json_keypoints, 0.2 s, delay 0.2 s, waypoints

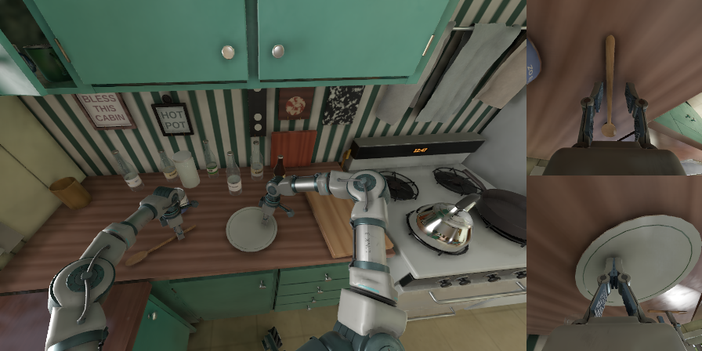R 526 -269 21, 2 22 -98, -65 74 16, 0. L 636 90 34, -2 9 -100, -98 -20 0, 37. Base. Camera 91 -41 749, 66 -34 -67, -45 -89 0
{"right": {"points": [523.5, -295.7, 138.2, 532.3, -276.6, 19.6, 519.3, -261.7, 22.7]}, "left": {"points": [638.7, 79.3, 153.1, 608.6, 84.0, 33.6, 664.3, 95.4, 33.5]}, "base": [0.0, 0.0, 0.000]}

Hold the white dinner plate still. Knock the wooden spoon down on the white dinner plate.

{"right": {"points": [521.9, -295.7, 134.4, 531.1, -276.9, 15.8, 518.3, -261.9, 18.9]}, "left": {"points": [644.0, 83.9, 131.5, 619.1, 89.5, 11.9, 664.9, 98.7, 12.0]}, "base": [0.1, 0.0, 0.000]}
